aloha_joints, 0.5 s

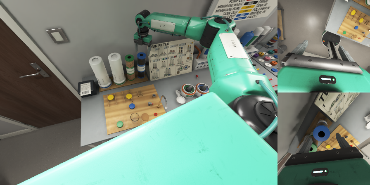R joints 88 43 -93 74 -91 85 82, 706 -340 275, 0 -1 -100, -79 -62 1, 85. L joints -10 129 33 124 132 -83 46, 403 299 549, 0 0 -100, 0 -100 0, 110. Torso joints 834. Base. Head -25 57. Camera 119 -30 752, 49 -24 -84, -43 -90 0
[-0.174, 2.249, 0.579, 2.157, 2.305, -1.456, 0.807, 1.00, 1.530, 0.753, -1.632, 1.288, -1.584, 1.481, 1.439, 0.77, 0.834, 0.000, 0.000, 0.000, -0.444, 0.989]

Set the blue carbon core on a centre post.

[-0.175, 2.250, 0.579, 2.156, 2.305, -1.456, 0.807, 1.00, 1.504, 0.726, -1.635, 1.240, -1.592, 1.455, 1.420, 0.77, 0.834, 0.000, 0.000, 0.000, -0.443, 0.988]
